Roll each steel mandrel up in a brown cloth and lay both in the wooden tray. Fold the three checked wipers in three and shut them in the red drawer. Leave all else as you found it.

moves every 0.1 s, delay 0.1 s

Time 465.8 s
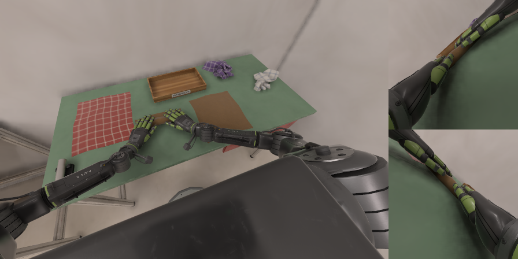C557 R474654350463588531433452556029t555604575i527642598m505653602r482645598l460623585e580607302 L439653338509587548485549414029t555396574i526356597m505347602r482355598l460377585e382593243 E480558

R498504506e495497507 L496504506i500509508
R499503504 L498504504
Ri500495505 Li500506506
Li500504505
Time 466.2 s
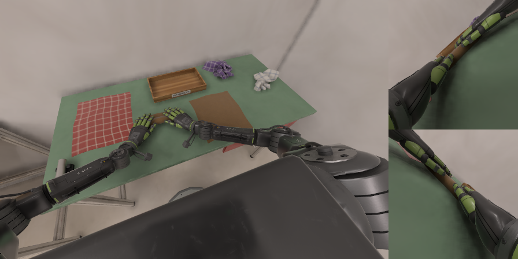C557 R473654353463588531433452556029t555604575i528642599m505653602r482645598l460623585e579606305 L438653341509588547485548414028t555396574i526360600m505347602r482355598l460377585e382593244 E480558

R501503499i499496504 Li500504504
Ri499497503 Li500504504
R501501499i499498503 L500501498
R501496499 L500497498i500503504
R501491499i500498503 L501492498i500503503
R500488500i500498502 L501488498i500502502
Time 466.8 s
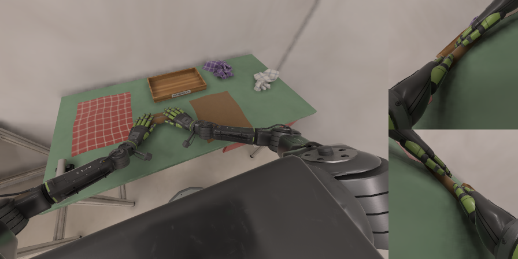C557 R473653352464588530432453557028t555604575i527641600m505653602r482645598l460623585e579605305 L438652340509588546485547413028t555396574i527359600m505347602r482355598l460377585e382592244 E480558

R500484499500500500500i500501499 L501485498e494489503
R502483495i500502497 L502483495i500496496e493488502
R503484491i500503496 L503485492i500496495
R504490488 L505490488i500496496
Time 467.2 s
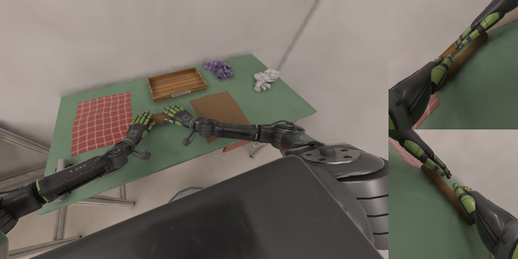C557 R473647351464588530432453557029t555604575i527641599m505653602r482645598l460623585e581602307 L439646339508588546485547413028t555396574i526359600m505347602r482355598l460377585e380588245 E480558

R505496485 L505496485
R506500483 L506500483
R506502484 L506502484
R505504488 L505504488
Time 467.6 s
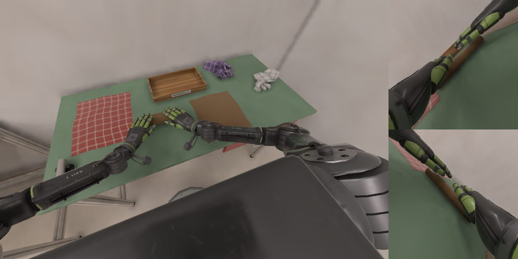C557 R476646345464588530432453557030t555604575i527643597m505653602r482645598l460623585e584602305 L441645333508588546485547413029t555396574i527356597m505347602r482355598l460377585e378587242 E480558

R503507492 L503507492
R502510495 L502510495
R501510496 L502509497
R501505498e499500500 L501505498
